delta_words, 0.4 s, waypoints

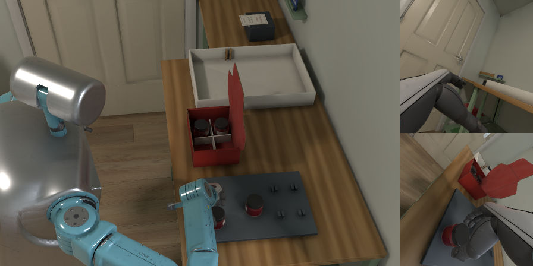R 63 1191 792, 26 96 -13, 24 7 97, 62, tips 15 8 125, 21 85 126, 4 85 126. L -407 1301 1301, 97 21 11, 1 41 -91, 96, tips 15 12 123, 21 -106 124, 4 -106 125. Base. Camera 2049, 1 73 68, 100 -1 0

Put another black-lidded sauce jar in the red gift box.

R down 6 tipaway 0t500500500i500500500m500500500 L right 0 B500500500
